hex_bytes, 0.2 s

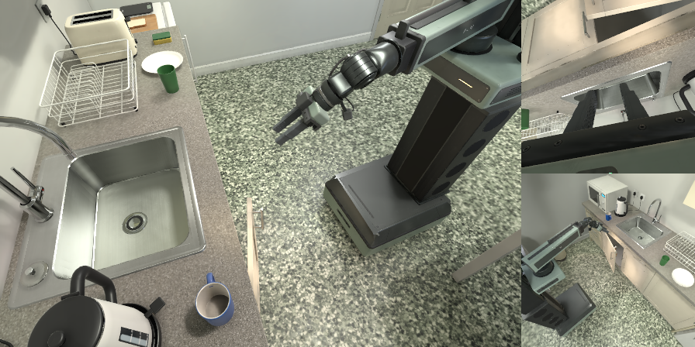R 32 555 573, -72 69 -8, 10 0 -99, 40. Camera 1473, -3 79 61, 100 4 0

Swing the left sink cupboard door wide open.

8B88018AD800800800A2C
